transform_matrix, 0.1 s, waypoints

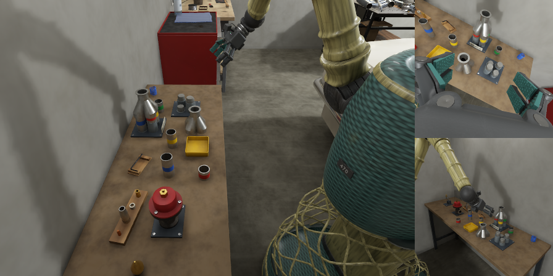R 416 -659 309, 71 0 -71, -1 -100 -1, 112. Camera 688 374 735, -17 -75 -64, -98 22 0
matrix: 0.707 -0.010 0.707 0.416 -0.014 -1.000 0.000 -0.659 0.707 -0.010 -0.707 0.309; gripper: 0.112

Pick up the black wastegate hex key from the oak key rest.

matrix: 0.705 -0.072 0.706 0.436 -0.048 -0.997 -0.054 -0.659 0.708 0.004 -0.707 0.304
